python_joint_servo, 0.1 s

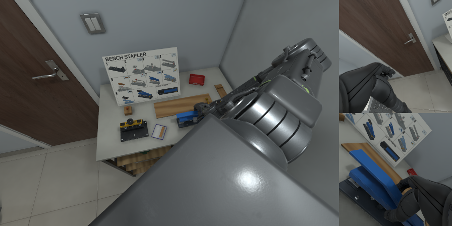R joints 10 87 -77 118 -12 -51 124, 279 -436 65, -1 -4 -100, 87 -50 1, 43, tips 12 11 105, 20 67 105, 5 67 106, -8 35 50, -18 34 45. L joints 134 83 -117 122 -100 73 -139, 462 339 447, 0 0 -100, -100 0 0, 81, tips 13 10 103, 18 -89 104, 3 -90 105, -11 -90 102, -24 -88 86. Torso joints 915. Base. Camera 102 -47 721, 38 -36 -85, -68 -73 0
right.servo_j([0.170, 1.521, -1.336, 2.063, -0.214, -0.896, 2.156])
right.gripper.move(0.043)
right.move_thumb(0.012, 0.011, 0.105)
right.move_index(0.020, 0.067, 0.105)
right.move_middle(0.005, 0.067, 0.106)
right.move_ring(-0.008, 0.035, 0.050)
right.move_little(-0.018, 0.034, 0.045)
left.servo_j([2.336, 1.441, -2.041, 2.132, -1.750, 1.268, -2.427])
left.gripper.move(0.081)
left.move_thumb(0.013, 0.010, 0.103)
left.move_index(0.018, -0.089, 0.104)
left.move_middle(0.003, -0.090, 0.105)
left.move_ring(-0.011, -0.090, 0.102)
left.move_little(-0.024, -0.088, 0.086)
torso.move(0.915)
base.move(0.000, 0.000, 0.000)

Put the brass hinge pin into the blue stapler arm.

right.gripper.move(0.046)
right.move_thumb(0.012, 0.010, 0.105)
right.move_index(0.020, 0.068, 0.105)
right.move_middle(0.005, 0.068, 0.106)
right.move_ring(-0.008, 0.034, 0.054)
right.move_little(-0.018, 0.034, 0.048)
